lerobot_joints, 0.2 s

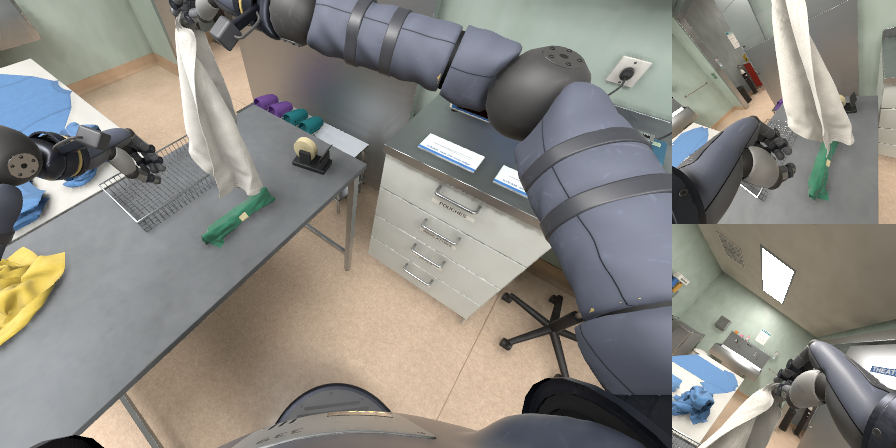R joints 95 9 -87 68 35 -7 59, 686 184 1363, 48 67 -57, 35 45 82, 0, tips 14 38 125, 21 50 126, 2 49 126, -13 47 122, -27 49 109. L joints 26 52 -10 114 53 -73 32, 557 301 1143, 18 -25 -95, -98 0 -18, 12, tips 15 -34 124, 21 -60 126, 4 -60 125, -13 -61 121, -27 -63 109. Torso joints 829. Base. Head -6 54. Camera 119 -7 1531, 58 -6 -81, -10 -99 0
{"right_j1.pos": 94.7, "right_j2.pos": 9.1, "right_j3.pos": -86.6, "right_j4.pos": 68.2, "right_j5.pos": 34.9, "right_j6.pos": -6.9, "right_j7.pos": 58.6, "right_grip.pos": 0, "right_thumb_x.pos": 14.2, "right_thumb_y.pos": 38.3, "right_thumb_z.pos": 124.6, "right_index_x.pos": 21.1, "right_index_y.pos": 50.2, "right_index_z.pos": 125.6, "right_middle_x.pos": 1.8, "right_middle_y.pos": 48.5, "right_middle_z.pos": 125.6, "right_ring_x.pos": -12.6, "right_ring_y.pos": 47.2, "right_ring_z.pos": 121.7, "right_little_x.pos": -27.2, "right_little_y.pos": 48.6, "right_little_z.pos": 108.8, "left_j1.pos": 26.3, "left_j2.pos": 52.0, "left_j3.pos": -10.2, "left_j4.pos": 114.3, "left_j5.pos": 53.0, "left_j6.pos": -72.7, "left_j7.pos": 31.9, "left_grip.pos": 12, "left_thumb_x.pos": 15.2, "left_thumb_y.pos": -33.7, "left_thumb_z.pos": 124.5, "left_index_x.pos": 20.8, "left_index_y.pos": -60.2, "left_index_z.pos": 125.7, "left_middle_x.pos": 4.3, "left_middle_y.pos": -60.1, "left_middle_z.pos": 125.2, "left_ring_x.pos": -12.5, "left_ring_y.pos": -60.8, "left_ring_z.pos": 121.5, "left_little_x.pos": -27.4, "left_little_y.pos": -63.1, "left_little_z.pos": 109.4, "t1.pos": 829.3, "forward.pos": 0.0, "left.pos": 0.0, "turn_left.pos": 0.0, "pan.pos": -5.8, "tilt.pos": 54.3}

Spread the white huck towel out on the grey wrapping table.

{"right_j1.pos": 94.7, "right_j2.pos": 8.8, "right_j3.pos": -86.7, "right_j4.pos": 68.1, "right_j5.pos": 35.0, "right_j6.pos": -7.0, "right_j7.pos": 58.6, "right_grip.pos": 0, "right_thumb_x.pos": 19.6, "right_thumb_y.pos": 73.9, "right_thumb_z.pos": 105.8, "right_index_x.pos": 18.4, "right_index_y.pos": 28.9, "right_index_z.pos": 115.2, "right_middle_x.pos": 4.4, "right_middle_y.pos": 38.8, "right_middle_z.pos": 120.3, "right_ring_x.pos": -12.6, "right_ring_y.pos": 48.0, "right_ring_z.pos": 121.7, "right_little_x.pos": -27.0, "right_little_y.pos": 48.5, "right_little_z.pos": 108.7, "left_j1.pos": 26.1, "left_j2.pos": 52.2, "left_j3.pos": -9.9, "left_j4.pos": 114.3, "left_j5.pos": 53.3, "left_j6.pos": -72.5, "left_j7.pos": 31.7, "left_grip.pos": 13, "left_thumb_x.pos": 15.1, "left_thumb_y.pos": -32.8, "left_thumb_z.pos": 124.8, "left_index_x.pos": 20.8, "left_index_y.pos": -60.4, "left_index_z.pos": 125.7, "left_middle_x.pos": 4.3, "left_middle_y.pos": -60.1, "left_middle_z.pos": 125.2, "left_ring_x.pos": -12.5, "left_ring_y.pos": -61.3, "left_ring_z.pos": 121.5, "left_little_x.pos": -27.3, "left_little_y.pos": -63.2, "left_little_z.pos": 109.4, "t1.pos": 829.3, "forward.pos": 3.9, "left.pos": 0.0, "turn_left.pos": 1.3, "pan.pos": -6.0, "tilt.pos": 54.3}
